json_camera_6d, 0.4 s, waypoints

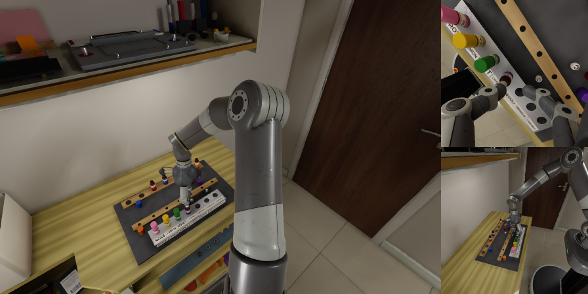R -144 218 879, -1 86 50, 4 -50 86, 26, tips 0 -26 174, 30 125 157, 0 24 178, -30 125 157. Base. Camera 841, 0 -77 -64
{"arm": {"position": [-0.144, 0.218, 0.879], "rotation": [-0.999, -0.028, 0.029, 0.039, -0.502, 0.864], "gripper": 0.026, "thumb": [0.000, -0.026, 0.174], "index": [0.030, 0.125, 0.157], "middle": [0.000, 0.024, 0.178], "ring": [-0.030, 0.125, 0.157]}, "base": [0.000, 0.000, 0.000]}

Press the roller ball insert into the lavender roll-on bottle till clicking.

{"arm": {"position": [-0.143, 0.211, 0.874], "rotation": [-0.999, -0.024, 0.032, 0.040, -0.528, 0.848], "gripper": 0.037, "thumb": [0.000, -0.033, 0.178], "index": [0.030, 0.124, 0.157], "middle": [0.000, 0.028, 0.178], "ring": [-0.030, 0.124, 0.157]}, "base": [0.001, 0.000, -0.001]}
